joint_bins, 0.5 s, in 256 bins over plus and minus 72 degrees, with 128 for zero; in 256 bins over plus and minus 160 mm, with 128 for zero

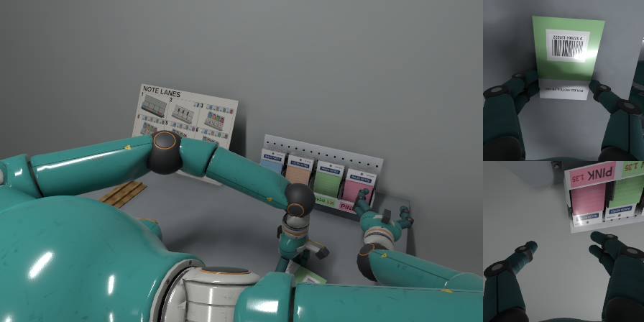R joints 60 95 -79 116 -38 -46 51, 574 -416 147, 99 1 -11, 1 99 12, 82, tips 0 -50 145, 12 49 147, -12 49 147. L joints 115 -10 -96 52 -71 71 -111, 372 -242 16, 1 0 -100, -97 22 -1, 76, tips 0 48 146, 12 -45 147, -12 -45 147. Torso joints 466. Base. Camera -161 -363 690, 76 36 -54, 43 -90 -1

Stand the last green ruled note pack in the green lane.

128 128 128 128 128 128 128 170 128 128 128 128 128 128 128 128 128 129 129 129 128 129 129 128 122 128 124 127 128 132 127 128 132 127 128 128 128 128
